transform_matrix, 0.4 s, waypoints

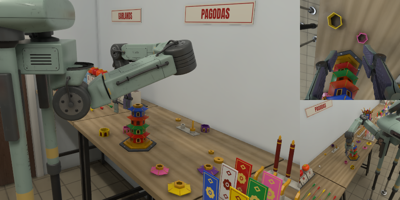R 362 355 139, 0 -1 -100, 70 71 -1, 55. Base. Camera 402 -844 507, 7 96 -27, 100 -7 1
matrix: -0.714 0.700 -0.003 0.362 0.700 0.714 -0.014 0.355 -0.007 -0.012 -1.000 0.139; gripper: 0.055
base: 0.000 0.000 0.000

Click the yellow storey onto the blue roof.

matrix: -0.730 0.684 -0.004 0.280 0.684 0.730 -0.006 0.366 -0.002 -0.007 -1.000 0.058
